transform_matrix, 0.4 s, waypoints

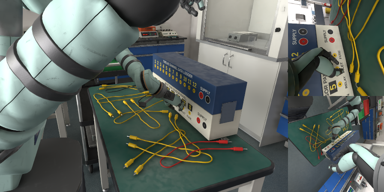R 499 -99 452, 46 -39 -80, 0 90 -44, 8, tips 13 25 105, 13 54 105, 6 37 63. L 592 178 60, 42 49 -76, -76 66 0, 8, tips 13 -25 105, 13 -54 105, 5 -37 63. Base. Camera 255 -554 458, 24 89 -39, 97 -26 -1
right matrix: -0.890 -0.002 0.456 0.499 -0.201 0.899 -0.389 -0.099 -0.409 -0.438 -0.801 0.452; gripper: 0.008; thumb: 0.013 0.025 0.105; index: 0.013 0.054 0.105; middle: 0.006 0.037 0.063
left matrix: -0.502 -0.756 0.421 0.592 -0.575 0.655 0.491 0.178 -0.647 0.004 -0.763 0.060; gripper: 0.008; thumb: 0.013 -0.025 0.105; index: 0.013 -0.054 0.105; middle: 0.005 -0.037 0.063
base: 0.000 0.000 0.000

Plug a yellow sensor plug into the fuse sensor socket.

right matrix: -0.890 -0.002 0.456 0.500 -0.201 0.899 -0.389 -0.099 -0.409 -0.438 -0.801 0.452; index: 0.013 0.054 0.106; middle: 0.005 0.037 0.062
left matrix: -0.402 -0.860 0.314 0.597 -0.651 0.510 0.563 0.189 -0.644 0.022 -0.764 0.049; thumb: 0.013 -0.024 0.104; index: 0.014 -0.054 0.106
